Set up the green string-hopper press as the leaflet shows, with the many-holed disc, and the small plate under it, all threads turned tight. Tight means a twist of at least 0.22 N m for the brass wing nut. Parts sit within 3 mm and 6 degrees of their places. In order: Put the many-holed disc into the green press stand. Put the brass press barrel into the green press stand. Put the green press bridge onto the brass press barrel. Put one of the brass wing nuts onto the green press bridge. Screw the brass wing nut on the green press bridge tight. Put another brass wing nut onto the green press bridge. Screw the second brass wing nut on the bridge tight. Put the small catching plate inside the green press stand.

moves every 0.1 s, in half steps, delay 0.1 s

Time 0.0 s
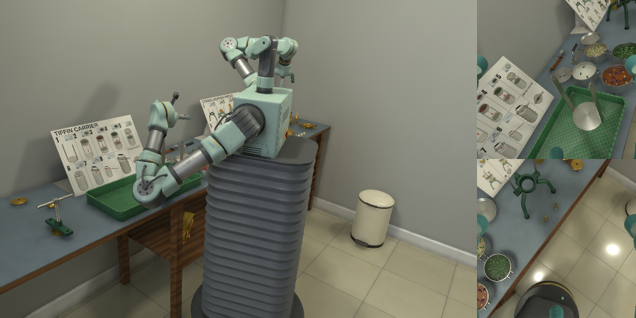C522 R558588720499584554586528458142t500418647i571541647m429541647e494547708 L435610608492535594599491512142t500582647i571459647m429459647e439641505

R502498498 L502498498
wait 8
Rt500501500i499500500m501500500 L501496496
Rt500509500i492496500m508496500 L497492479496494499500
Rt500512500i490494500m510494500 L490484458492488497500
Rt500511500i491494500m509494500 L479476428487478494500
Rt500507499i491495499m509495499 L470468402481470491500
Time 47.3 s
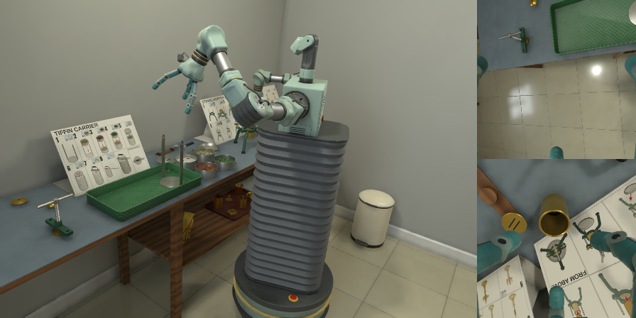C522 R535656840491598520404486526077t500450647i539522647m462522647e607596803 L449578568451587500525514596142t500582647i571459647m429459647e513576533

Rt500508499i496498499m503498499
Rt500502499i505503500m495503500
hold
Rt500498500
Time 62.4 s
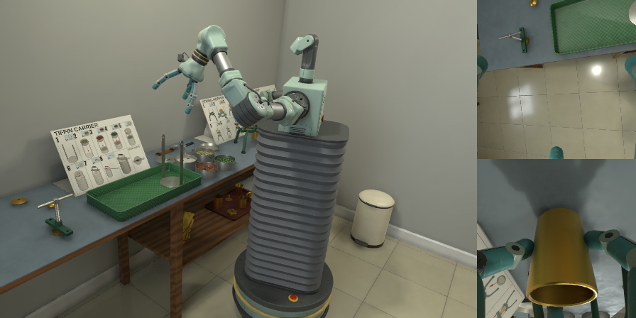C522 R541687832477593473538483409054t500467645i538517647m473514645e604608803 L449578569451587500525514596142t500582647i571459647m429459647e514576533

R502496498t501508497i477489492
R500502498
R500506498498500500500t501508498m510501498
R500508498
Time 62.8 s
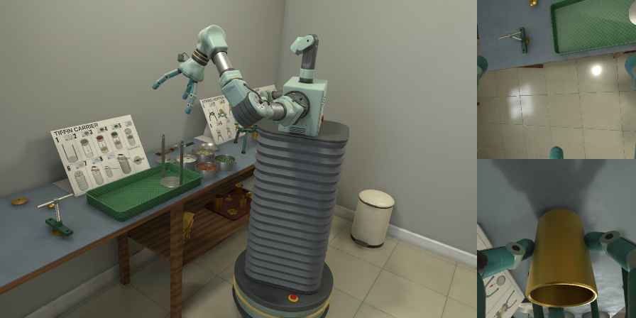C522 R541687832477593473538483409054t500467645i537518647m472515645e604608803 L449578568451587500525514596142t500582647i571459647m429459647e514576533

R502508500
R502508500498500500500
R500510498
R500510498t501507498i477489492m511501497
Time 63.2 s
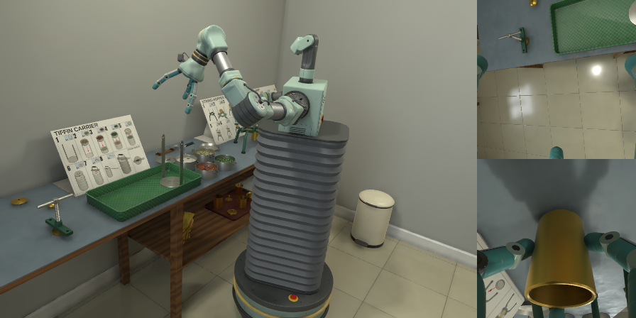C522 R541689832477593472538482409054t500467645i536518647m473516646e602610802 L449578569451587500525514596142t500582647i571459647m429459647e514576533

R502506498
hold
R502494498
hold
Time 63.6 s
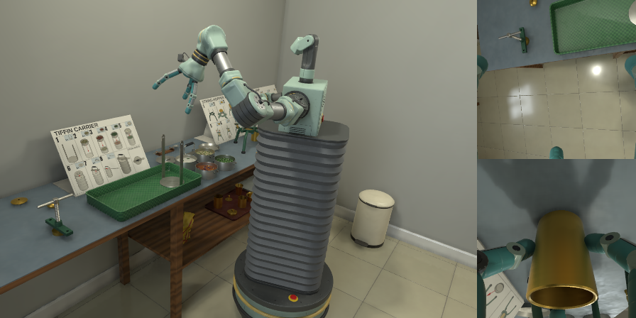C522 R541691832477593471538482409055t500468645i536519646m472518646e601612802 L449578568451587500525514596142t500582647i571459647m429459647e514576533

hold
hold
Rt501508498i477487491m510497497
hold
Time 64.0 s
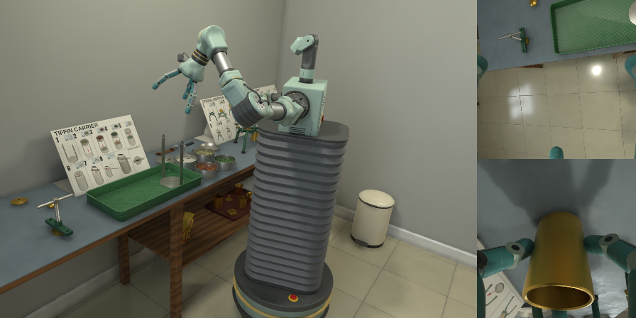C522 R541690832477593471538482409054t500466645i534519646m474520646e601612802 L449578569451587500525514596142t500582647i571459647m429459647e514576533

R503498496t501507498i480489493m509497497
Rt500504499i491495498m504499499
Rt500501500i501500500m500501500
Rt500499500i502501500m499501500
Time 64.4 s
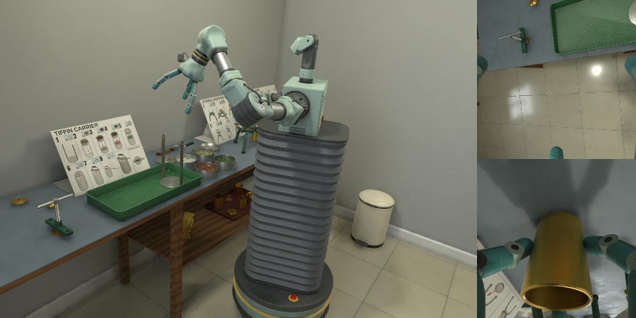C522 R541690832477593471538482409055t500466646i533519646m473520646e602612802 L449578568451587500525514596142t500582647i571459647m429459647e514576533

Rt500497500i503501500m498501500
Rt500496500i503501500m497501500
Rt500490500i508504500m488505500
Rt500490500i506504500m489503500
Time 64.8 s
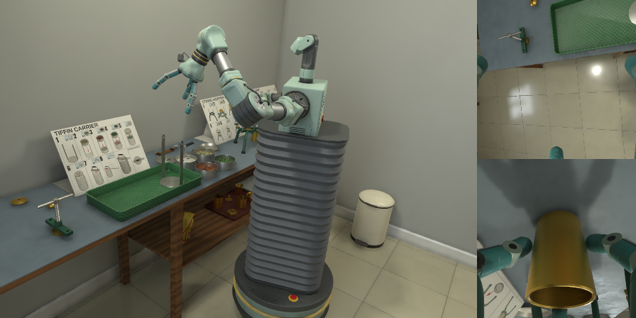C522 R541690832477593471538481409061t500463646i537521646m471522646e601612802 L449578568451587500525514596142t500582647i571459647m429459647e514576533

Ri503502500m491502500
hold
Rt500498501
hold
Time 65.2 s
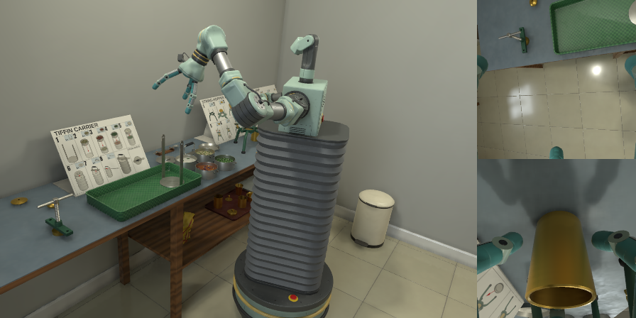C522 R541691832477593471538481409080t500452647i542524646m459525646e601612802 L449578568451587500525514596142t500582647i571459647m429459647e514576533

hold
Rm499499500
hold
R500496498502502498500
R501494496505504495500
R503490496510508489500
R503486494514512486500
R503484494519514483500
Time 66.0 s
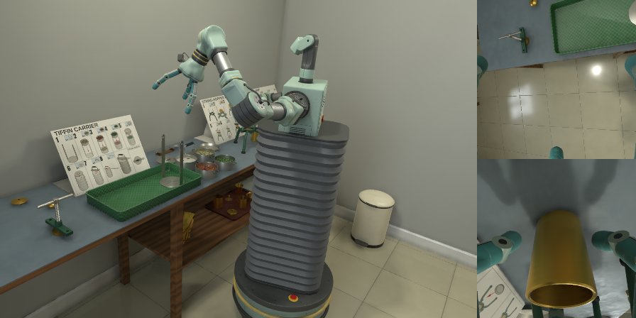C522 R540690832479594473536482408080t500452647i542524646m459524646e602611802 L449578568451587500525514596142t500582647i571459647m429459647e514576533

R501484494519516481500
R501486494521516481500
R501486496521518479500
R501486494521516481500
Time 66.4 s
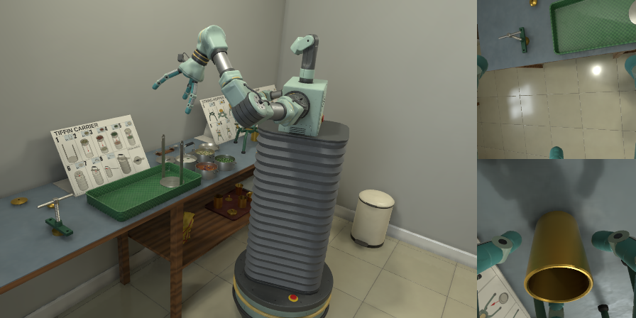C522 R541688831487598484527488404080t500452647i542524646m459524646e603607803 L449578568451587500525514596142t500582647i571459647m429459647e514576533

R501484494519516481500
R503486494517514482500
R501488496514512486500
R501492496509508491500
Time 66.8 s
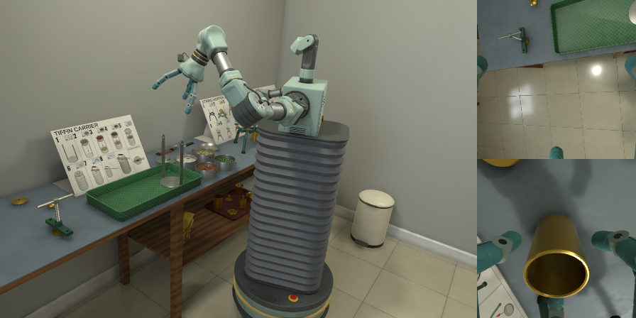C522 R541687831496600496518496402080t500452647i542524646m459524646e603606803 L449578568451587500525514596142t500582647i571459647m429459647e514576533

hold
hold
R502498498
hold
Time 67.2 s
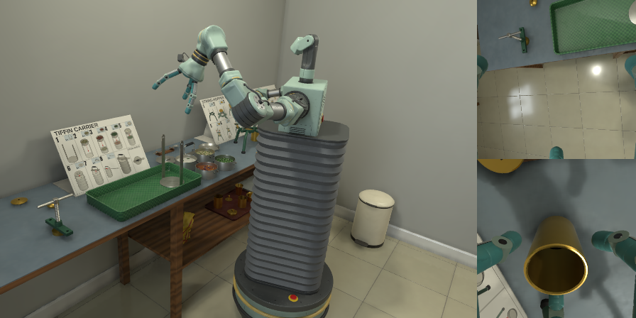C522 R541686831500600500514500401080t500452647i542524646m459524646e603606803 L449578568451587500525514596142t500582647i571459647m429459647e514576533

hold
R502498500500500498500t500505500i495498501m504498501
R504500501
Rt500505500i496498500m504498500
Rt500505500i496497500m505498500
Rt500505500i496497500m505497500
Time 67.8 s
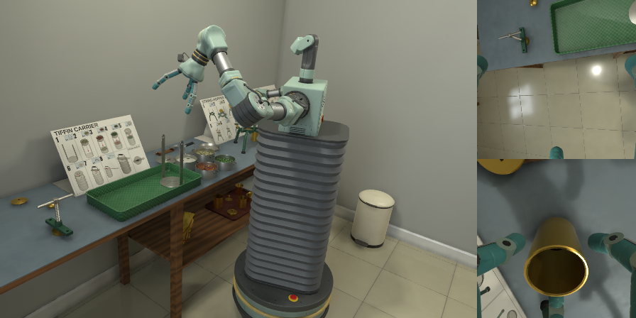C522 R541686831501600500514500401071t500457647i538522647m462522647e602607803 L449578568451587500525514596142t500582647i571459647m429459647e514576533

Rt500505500i496497500
Rt500506500i496497500m504497500
Rt500506500i495497500m505497500
Rt500501500i495498500m505497500
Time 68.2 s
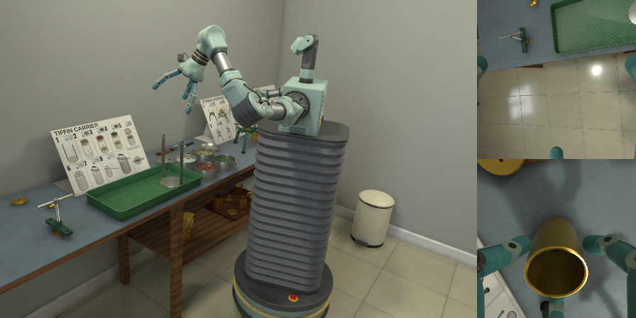C522 R541686831501600500514500401060t500463647i533519647m467519647e602607803 L449578568451587500525514596142t500582647i571459647m429459647e514576533

Ri495498500m505497500
Rt500505499i496498499m504498499
Rt500511497i490494497m509495497
Rt500516495i484491494m516491494
Rt500516495i483490493m517490493
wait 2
R502476498
R505452497
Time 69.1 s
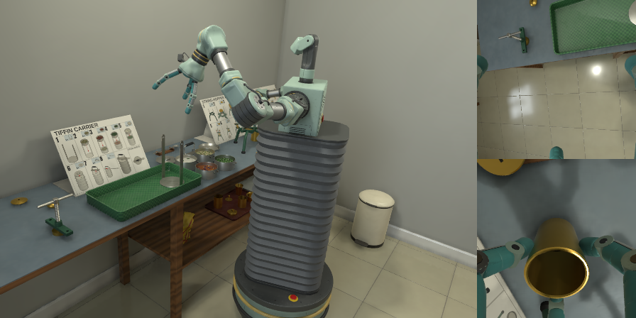C522 R541687831501600500514500401052t500466647i530517646m471516646e602607803 L449578568451587500525514596142t500582647i571459647m429459647e514576533

R512418490500504500500
R523392479500508500500
R538372465500512500500
R547364455500516500500
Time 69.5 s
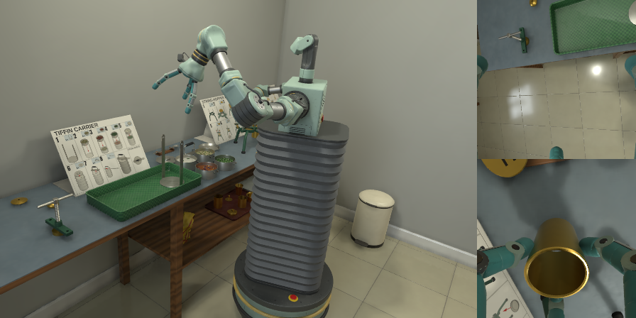C522 R542678830501600500513500401052t500466647i530517646m471516646e605601803 L449578569451587500525514596142t500582647i571459647m429459647e514576533

R551362445500516500500
R550364439500518500500
R545366432500518500500
R542368425498518500500
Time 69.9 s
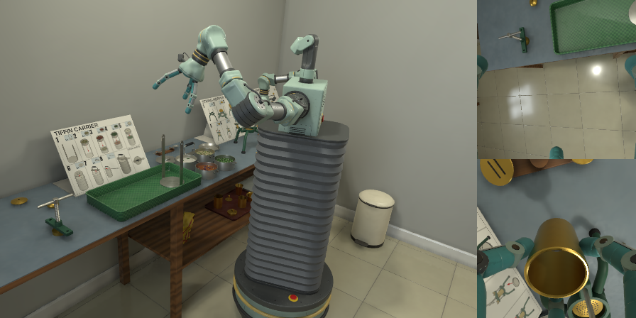C522 R550658823501600500505500400052t500466647i530517646m471516646e615585802 L450578568451587500525514596142t500582647i571459647m429459647e514576533

R535370418498518500500
R530374411498518500500
R519382402498518500500
R504394393498518500500i484489494m517491494e512474488
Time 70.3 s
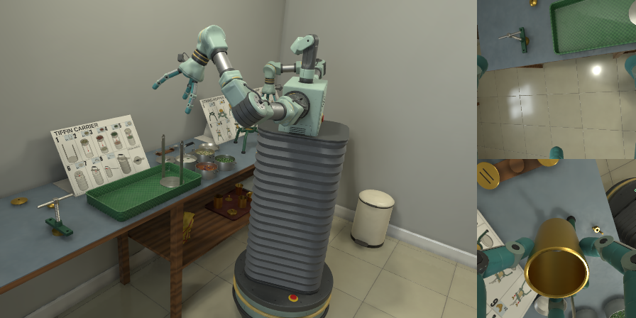C522 R555638811501600500495500400052t500466647i530517646m471516646e623572797 L449578568451587500525514596142t500582647i571459647m429459647e513576533

R480418390498518500500e478506509
R456442392500516500500e445540530
R444472417500514500500e425564541
R445496447498512500500e426562537
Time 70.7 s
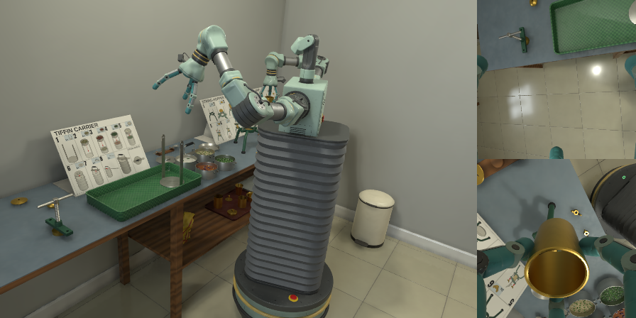C522 R552624793501600500485500401052t500466647i530517647m471517646e620572798 L450578568451587500525514596142t500582647i571459647m429459647e513576533

R451512474498510500500e437542527
R457518487498508500500e451508515
R459520492500508502500e457478505
R450528498500508502500e452448499
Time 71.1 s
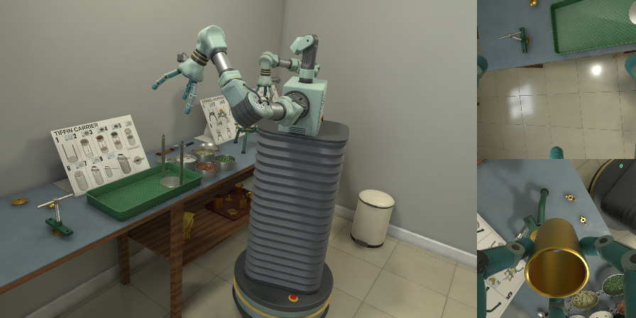C522 R545625788502600500480500402052t500466647i530517647m471517646e612577801 L449578568451587500525514596142t500582647i571459647m429459647e513576533

R429546511500508502500e432430496
R419558524e418436495
R423556529500504502500
R441542525
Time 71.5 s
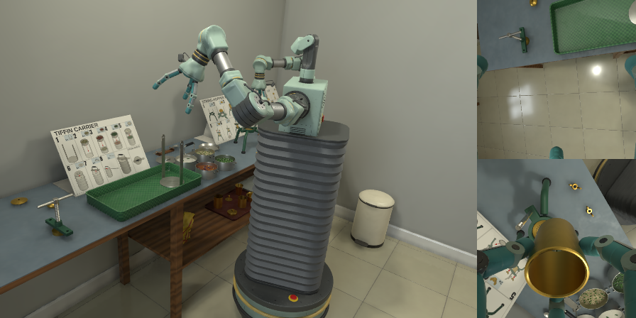C522 R535632789502600499476500403052t500466647i530517647m471517646e604568801 L450578568451587500525514596142t500582647i571459647m429459647e514576533

R467522517
hold
R500498502500500502500
Rt500514496m516490494
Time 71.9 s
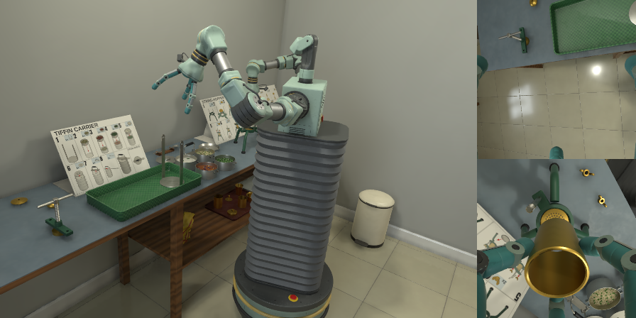C522 R528638793501600499475500403052t500466647i530517647m471517646e596566801 L449578568451587500525514596142t500582647i571459647m429459647e514576533

hold
hold
R502512502
R502530502
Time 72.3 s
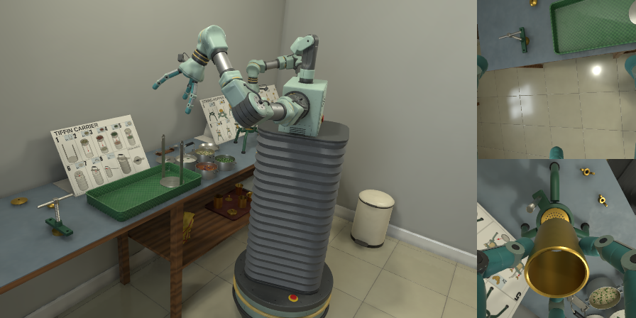C522 R528638793501600499475499403052t500466647i530517647m471517646e596566801 L449578568451587500525514596142t500582647i571459647m429459647e514576533

R504552503
R504564501
R504564499
R504556499
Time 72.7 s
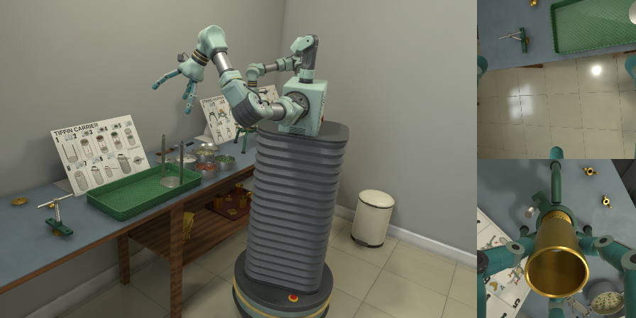C522 R527645793501600499475499403052t500466647i530517647m471516646e595568802 L449578568451587500525514596142t500582647i571459647m429459647e514576533

R502536498
hold
hold
hold
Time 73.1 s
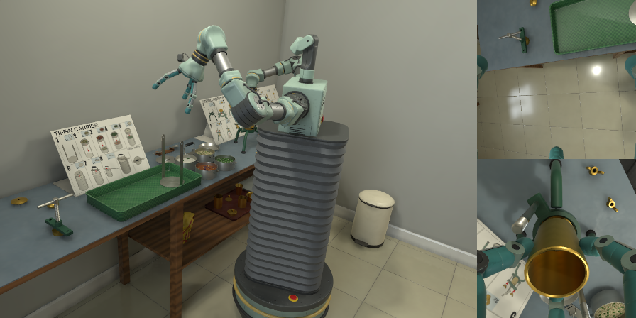C522 R528653793501600499475499403052t500466647i530517647m471516646e593571802 L449578568451587500525514596142t500582647i571459647m429459647e514576533

hold
R502496498502500500500
R503500496
R503504496
R503508496
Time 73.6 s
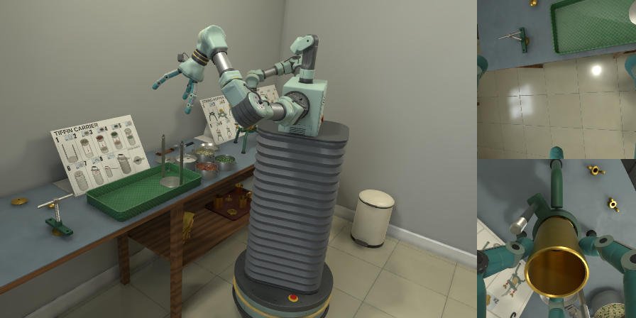C522 R528653793501600500475500403052t500466647i530517647m471516646e593571802 L449578568451587500525514596142t500582647i571459647m429459647e514576533

R503508496
R502508498m516489494
R502508498
R502508498
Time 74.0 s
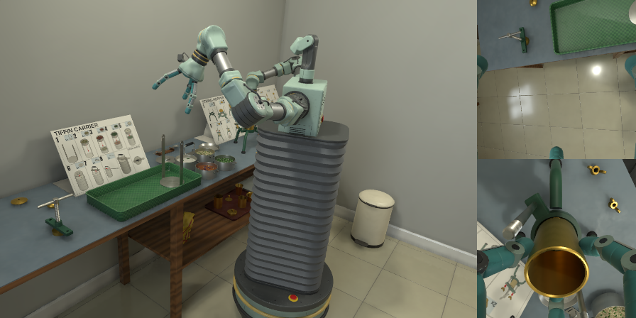C522 R528655793501600500475500403052t500466647i530517647m471516646e593572803 L449578568451587500525514596142t500582647i571459647m429459647e514576533

hold
R502500498
hold
hold
R504498501t500507498i491494497m508495497
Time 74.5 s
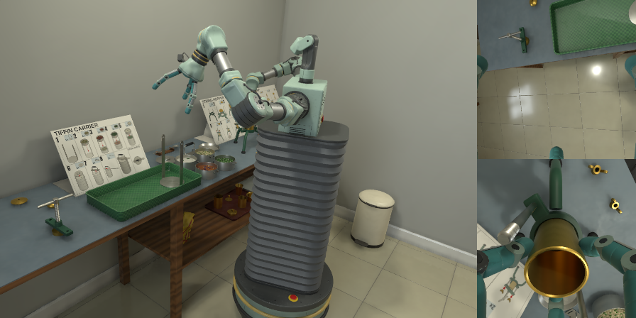C522 R528657793501600500475500403055t500464647i531518647m470517647e592572803 L449578568451587500525514596142t500582647i571459647m429459647e514576533

Rt500501500i500500501m501500500
Rt500499500i501501500m499501500
Rt500497500i502501500m498501500
R502498498500502500500t500496500i503501500m497501500
Rt500493500i506503500m493504500
Rt500495500
Rm496503500
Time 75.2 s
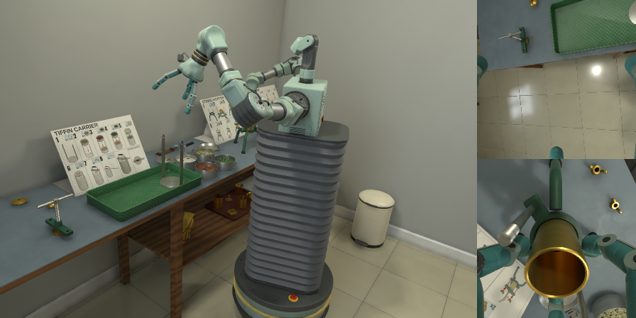C522 R528657793501600500474500403062t500460647i534519647m467519647e592572803 L449578568451587500525514596142t500582647i571459647m429459647e513576533

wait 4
R502496500
R502494500
R502484500
R502470500
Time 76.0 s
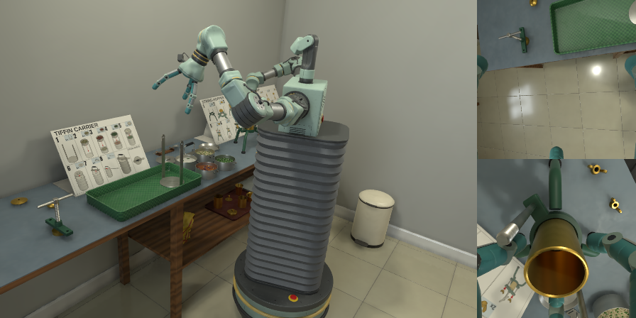C522 R528657793501600500474500403070t500457647i537521647m463521647e592572803 L449578568451587500525514596142t500582647i571459647m429459647e513576533

R502450500
R502428498
R502420498
R502426498e509474493
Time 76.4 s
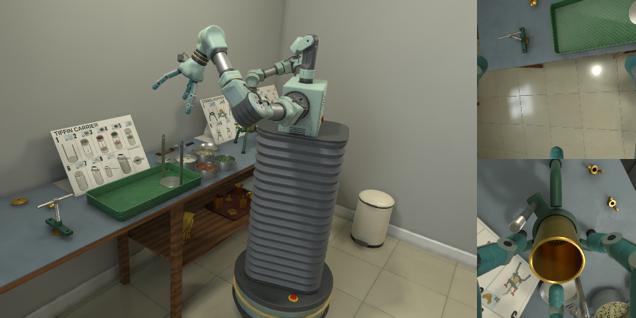C522 R527649793501600500474500403070t500457647i537521647m463521647e594569802 L449578568451587500525514596142t500582647i571459647m429459647e514576533

R504446501e505486497
Re500492498
R504486501
hold
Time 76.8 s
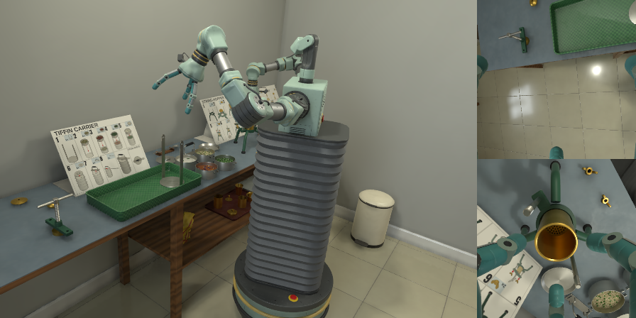C522 R528641793501600500474500403070t500457647i537521647m463521647e596567801 L449578568451587500525514596142t500582647i571459647m429459647e514576533

hold
hold
R487488492t500505500i495498500m505498500
R466476485502500502500
R436464472503504509500t500505500i495498500m505497500
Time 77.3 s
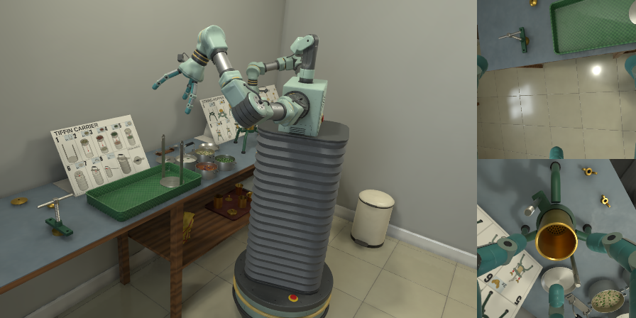C522 R527641793501600500474500403068t500458647i537521647m464521647e595567801 L449578568451587500525514596142t500582647i571459647m429459647e514576533

R409456462507510517500t500506500i495497500m504497500
R392456451510520530500t500502500i498499500m502499500
R383460446512526542500t500505499i494496499m506497499
R379466443511530550500t500502500i498499500m502499500
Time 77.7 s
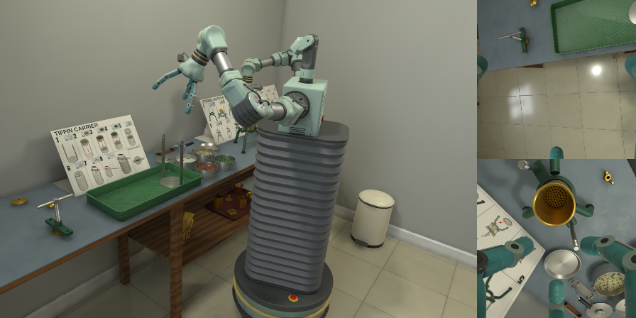C522 R513635787492600504468502405055t500465647i531518647m469518647e584559798 L449578568451587500525514596142t500582647i571459647m429459647e513576533

R377472443510532554500t500506499i493496498m506496498e439492489
R375478442508532556500t500500501i501500500m499500500
R373484442506530554500t500499500i501501500m499500500
R371488444501530545500m498501501
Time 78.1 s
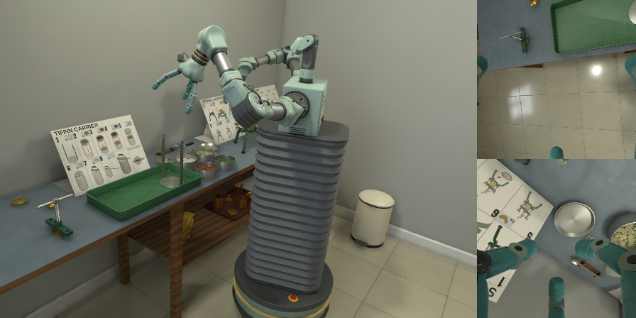C522 R493631779467593514453496412047t500468647i527515646m473516646e574557796 L449578568451587500525514596142t500582647i571459647m429459647e514576533

R371490444495530534500
R371492444490530523500
R377494447488528514500
R396496454488522510500
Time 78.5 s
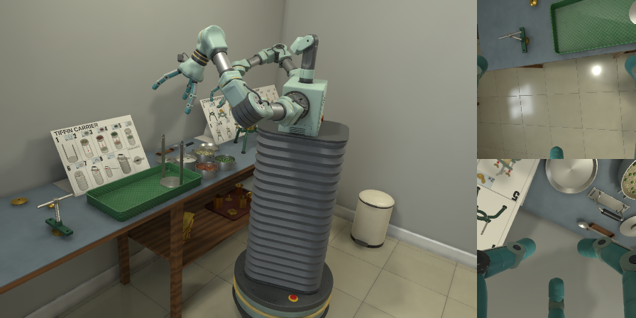C522 R475629772455587518442487419050t500467646i528517646m471516647e561556792 L449578568451587500525514596142t500582647i571459647m429459647e514576533

R420496466491516507500
R452496481493510505500
hold
hold
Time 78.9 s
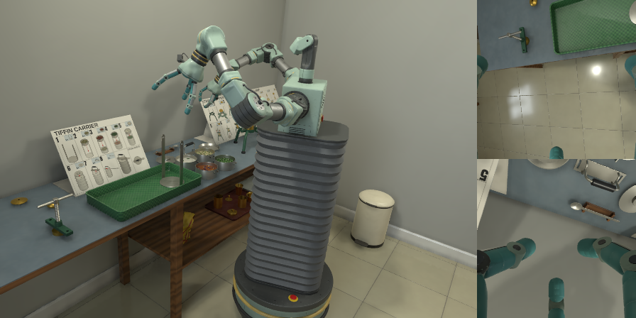C522 R460629765453586519435480427050t500467646i528517646m471516647e547555785 L449579568451587500525514596142t500582647i571459647m429459647e514576532

hold
R502498500
R502498500
hold
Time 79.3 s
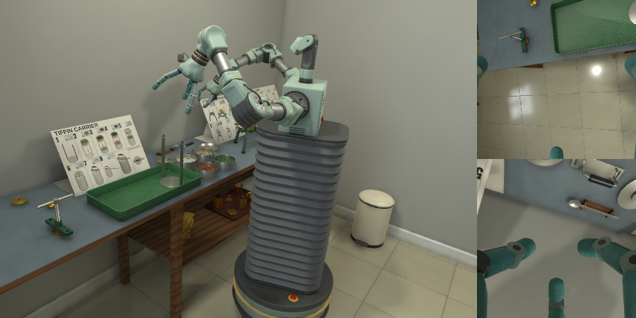C522 R459629765453586518434479428050t500467646i528517646m471516647e547556785 L449578568451587500525514596142t500582647i571459647m429459647e514576532

B502503503
B506509507
B510516513
B514524518
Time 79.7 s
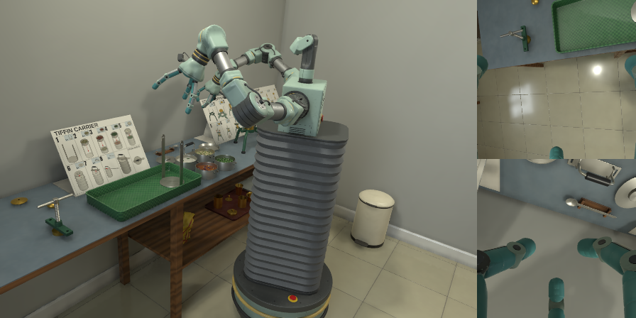C522 R456629762452586517435479427050t500467646i528517646m471516647e544556783 L449578566451587499524514596142t500582647i571459647m429459647e513576531

B518531524
B521537529
B524542534
B527548539
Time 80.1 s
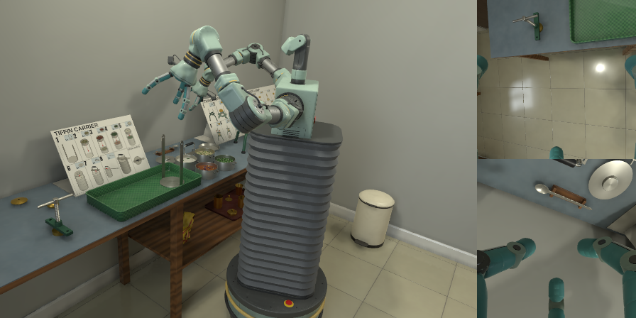C522 R438629742451586514440479422050t500467646i528517646m471516647e527556771 L445579545452587496517514598142t500582647i571459647m429459647e512576517

B530553543
B532557546
B534561548
B536564550
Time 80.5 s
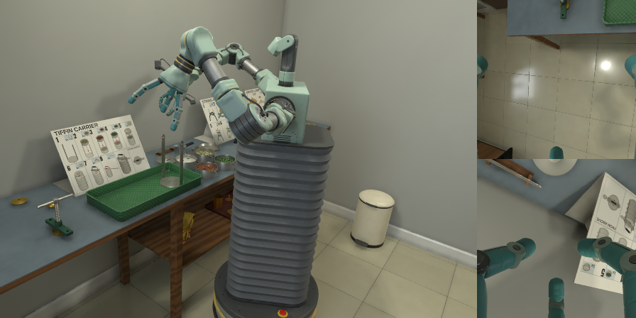C522 R412629706450586508450479416050t500467646i528517646m471516647e498556747 L442578512452587490505514599142t500582647i571459647m429459647e512576493

B537566552
B537567553
B537568554
B537568554
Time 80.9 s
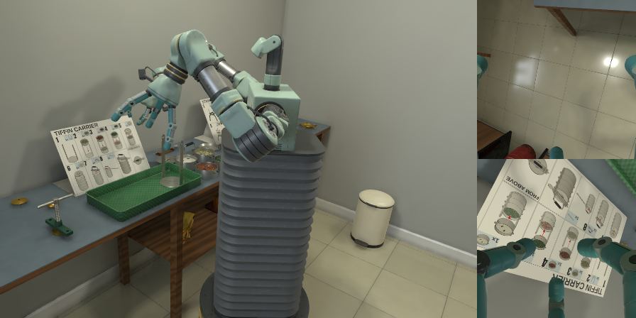C522 R385629658450586501463479409050t500467646i528517646m471516647e465556712 L444579470454587483491514599142t500582647i571459647m429459647e516576462

B537567553
B536565551
B535562549
B533558546
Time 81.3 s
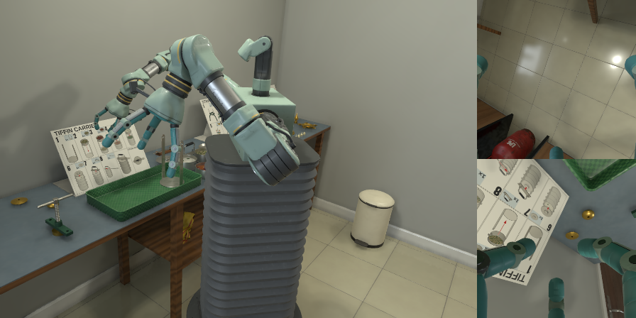C522 R367629606450586494477479405050t500467646i528517646m471516647e438555671 L452579429457587477476514596142t500582647i571459647m429459647e525576432

B531554543
B528550540
B525545536
B522538531
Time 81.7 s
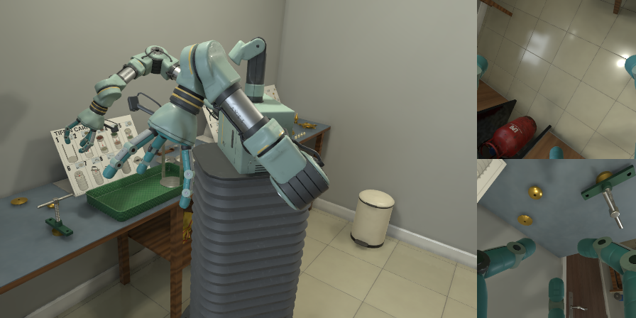C522 R357629563451586488488479403050t500467646i528517646m471516647e419556635 L463579397460587472465514593142t500582647i571459647m429459647e535576408

B519532525
B515525520
B511519515
B507511510
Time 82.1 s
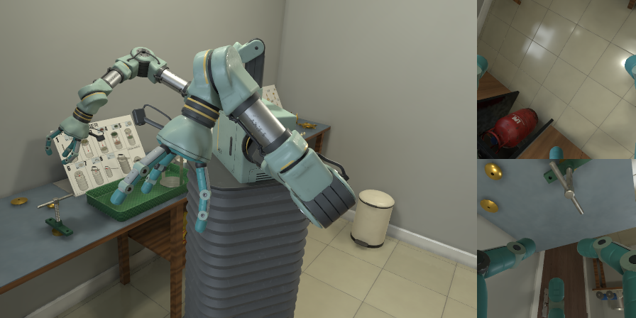C522 R354629538452586485495480402050t500467646i528517646m471516647e411556611 L471579379462587469459514590142t500582647i571459647m429459647e543576394

hold
hold
hold
hold
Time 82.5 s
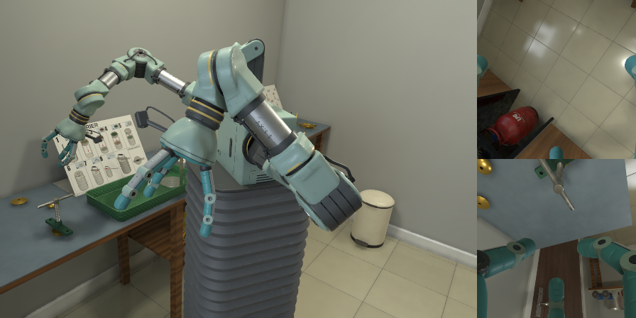C522 R354629534452586484496479402050t500467646i528517646m471516647e409556606 L473578377462587469458514590142t500582647i571459647m429459647e545576391

hold
hold
R502498502 L502498500
R501496508
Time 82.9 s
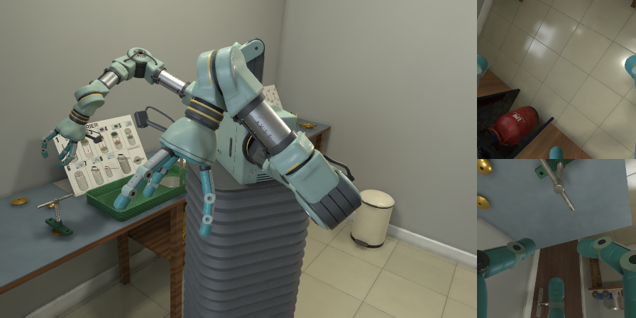C522 R354629534452586484496479402050t500467646i528517646m471516647e408556605 L473579377463587469458514590142t500582647i571459647m429459647e545576391

R501494518498502498500
R500490528498504498500
R498488538497506495500
R497486546495508493500
